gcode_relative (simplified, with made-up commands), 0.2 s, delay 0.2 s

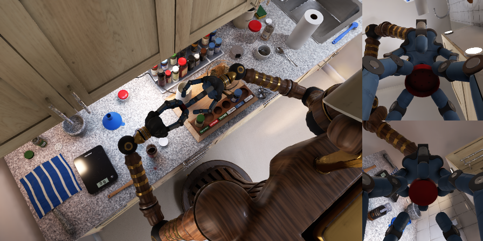R 480 11 331, 0 100 0, 96 0 27, 70, tips 0 -45 179, 45 0 179, 0 45 178, -45 0 179. L 482 63 331, 0 -100 0, 87 0 -49, 48, tips 0 33 178, 33 0 178, -1 -35 178, -34 0 178. Base. Camera 171 337 1333, 25 -23 -94, -60 -80 3

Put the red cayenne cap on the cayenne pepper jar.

T1 G91 G1 X0.3 Y-0.8 Z0.4 A0.0 B0.0 C0.0 S69.9
T2 G91 G1 X0.2 Y-0.2 Z-0.3 A0.0 B0.0 C0.0 S33.6
T2 M100 (ring) -1.1 -0.9 0.0
